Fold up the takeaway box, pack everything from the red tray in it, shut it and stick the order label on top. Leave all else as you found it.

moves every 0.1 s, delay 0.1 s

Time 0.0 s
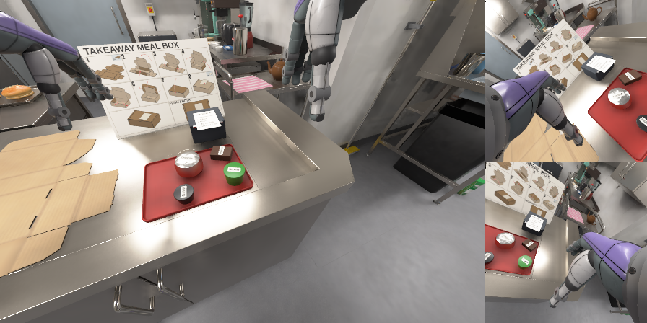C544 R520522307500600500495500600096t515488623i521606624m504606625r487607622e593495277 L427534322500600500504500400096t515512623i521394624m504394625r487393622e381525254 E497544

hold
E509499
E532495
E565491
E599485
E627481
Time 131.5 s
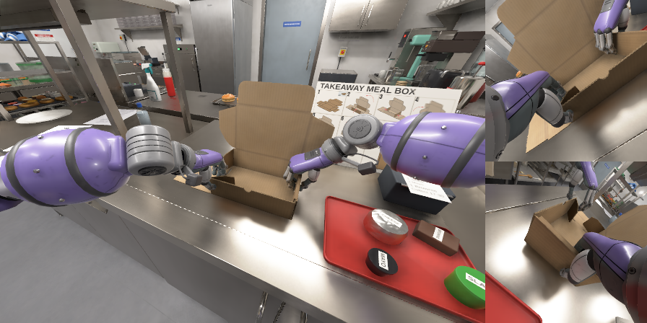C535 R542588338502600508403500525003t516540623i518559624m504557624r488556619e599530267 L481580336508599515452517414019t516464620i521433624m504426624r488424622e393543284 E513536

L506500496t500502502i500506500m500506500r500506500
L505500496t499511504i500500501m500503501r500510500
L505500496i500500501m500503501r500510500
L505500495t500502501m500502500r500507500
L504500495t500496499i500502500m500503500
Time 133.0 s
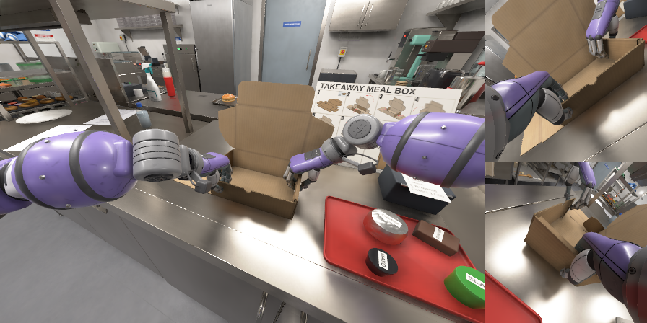C535 R542588338502600508403500525003t515540623i517558624m504557624r488556619e599530267 L485580332508599515452517414010t516462621i521437624m504437623r488436622e396544287 E513536

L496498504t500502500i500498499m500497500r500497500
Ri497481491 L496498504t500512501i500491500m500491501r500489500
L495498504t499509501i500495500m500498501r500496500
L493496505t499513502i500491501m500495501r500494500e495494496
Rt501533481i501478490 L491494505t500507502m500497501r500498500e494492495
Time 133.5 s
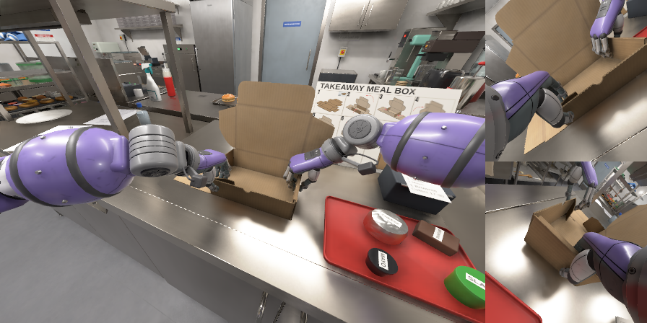C535 R542588338502600508403500525003t517541622i518559624m504557624r488556619e599530267 L483579334508599515452517414025t515471623i521430625m504431624r488429622e394543286 E513536

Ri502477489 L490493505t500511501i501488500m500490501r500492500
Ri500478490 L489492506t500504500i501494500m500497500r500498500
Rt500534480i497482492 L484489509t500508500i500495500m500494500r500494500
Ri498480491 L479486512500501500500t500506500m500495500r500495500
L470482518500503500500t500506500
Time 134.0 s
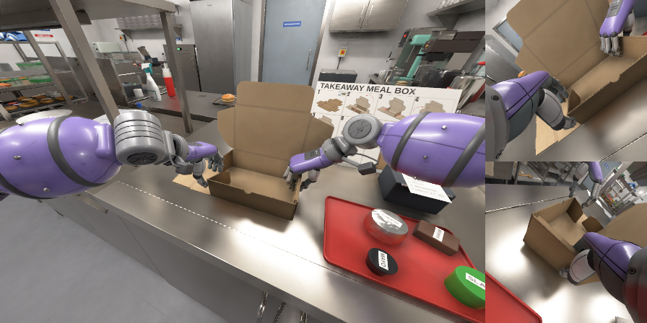C535 R542588338502600509403500525003t517540622i522559624m504557624r488556619e599530267 L477574338508599515452517414047t515483624i521419625m504423625r487422622e391540283 E513536

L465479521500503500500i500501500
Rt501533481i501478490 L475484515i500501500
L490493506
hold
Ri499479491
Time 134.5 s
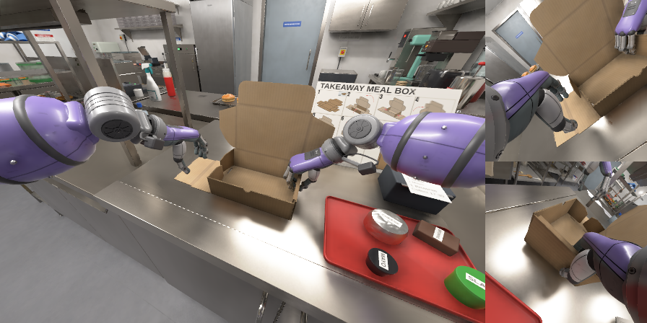C535 R542588338502600508403500525003t517541622i521559625m504557624r488555619e599530267 L466567344509599514449517416053t515487624i521419625m504419625r487419622e386537277 E513536

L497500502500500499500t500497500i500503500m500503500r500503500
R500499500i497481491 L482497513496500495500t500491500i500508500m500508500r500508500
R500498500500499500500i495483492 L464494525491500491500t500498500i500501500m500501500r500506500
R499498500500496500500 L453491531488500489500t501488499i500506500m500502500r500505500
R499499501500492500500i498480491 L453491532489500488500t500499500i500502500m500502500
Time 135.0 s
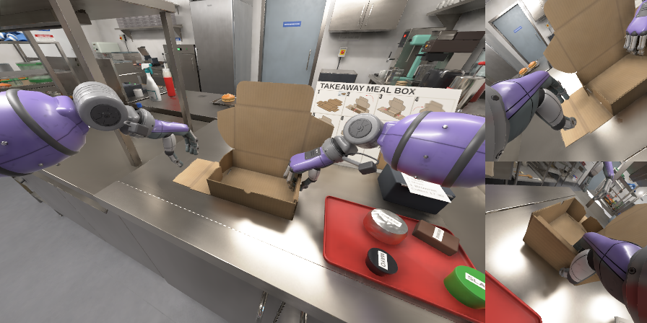C535 R542587338502600509403500525003t518541622i522559625m504557624r488556619e599530267 L456566351517598506450514414044t515482624i521424625m504423625r487425622e385537275 E513536

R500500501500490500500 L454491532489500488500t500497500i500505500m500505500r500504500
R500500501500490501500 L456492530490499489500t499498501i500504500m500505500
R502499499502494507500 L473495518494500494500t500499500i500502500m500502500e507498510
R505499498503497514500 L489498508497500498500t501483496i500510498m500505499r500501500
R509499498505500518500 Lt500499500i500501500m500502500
